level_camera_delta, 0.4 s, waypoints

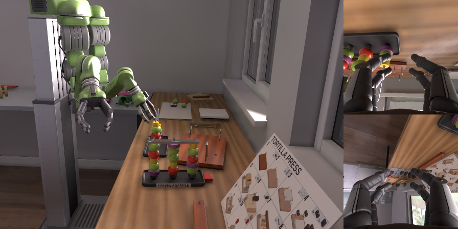R -247 338 944, 25 72 -65, 93 0 36, 44, tips 18 -30 147, 18 30 147, -18 30 146, -18 -30 147. L -97 471 1481, 53 84 -6, 11 0 99, 43, tips 19 30 147, 18 -29 147, -18 -28 146, -18 28 146. Base. Camera 585, 1 29 96, 100 -2 0

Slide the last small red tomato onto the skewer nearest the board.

R501500500500500500501t500500500i500500500m500500500r500500500 L534500642501477500501t500501500i500500500m500499500r500502501
